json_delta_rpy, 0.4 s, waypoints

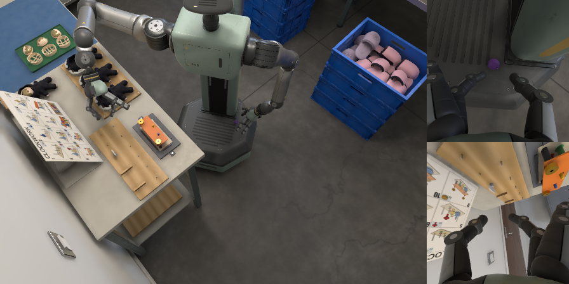R 457 -366 979, 62 36 -70, -47 88 5, 38, tips 0 -28 145, 23 101 131, 0 27 147, -23 103 129. L -36 167 312, 2 -59 -81, -100 -2 -1, 42, tips 0 31 145, 23 -101 131, 0 -29 146, -23 -101 130. Base. Camera 1008 266 2175, -41 -12 -91, -24 97 -1

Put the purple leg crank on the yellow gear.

{"right": {"position": {"x": 0.1, "y": -0.1, "z": -0.4}, "rotation": {"roll": 0.0, "pitch": 0.1, "yaw": 0.0}, "grip": 0.31, "thumb": {"thumb_x": 0.0, "thumb_y": -0.1, "thumb_z": -0.1}, "index": {"index_x": 0.0, "index_y": 2.0, "index_z": -2.1}, "middle": {"middle_x": 0.0, "middle_y": 0.1, "middle_z": -0.1}, "ring": {"ring_x": 0.0, "ring_y": -0.7, "ring_z": 0.6}}, "left": {"position": {"x": 10.7, "y": -30.7, "z": -34.4}, "rotation": {"roll": 0.2, "pitch": -0.4, "yaw": -0.5}, "grip": 0.31, "thumb": {"thumb_x": 0.0, "thumb_y": -0.9, "thumb_z": 0.6}, "index": {"index_x": 0.0, "index_y": -2.3, "index_z": -2.4}, "middle": {"middle_x": 0.0, "middle_y": 1.1, "middle_z": 0.6}, "ring": {"ring_x": 0.0, "ring_y": -1.3, "ring_z": -1.3}}}
